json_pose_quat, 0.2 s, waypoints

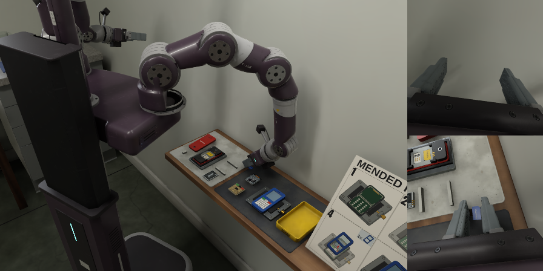R 333 -353 22, 26 61 -75, 92 -38 0, 24. L 461 254 351, 90 -32 -29, -25 -93 26, 94. Base. Camera -582 -720 821, 70 43 -57, 52 -85 0
{"right": {"position": [0.333, -0.353, 0.022], "rotation": [0.196, -0.778, -0.519, -0.295], "gripper": 0.024}, "left": {"position": [0.461, 0.254, 0.351], "rotation": [0.181, 0.804, -0.030, 0.566], "gripper": 0.094}, "base": [0.000, 0.000, 0.000]}

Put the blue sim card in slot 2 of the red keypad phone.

{"right": {"position": [0.334, -0.352, 0.014], "rotation": [0.196, -0.778, -0.520, -0.293]}, "left": {"position": [0.461, 0.255, 0.350]}}
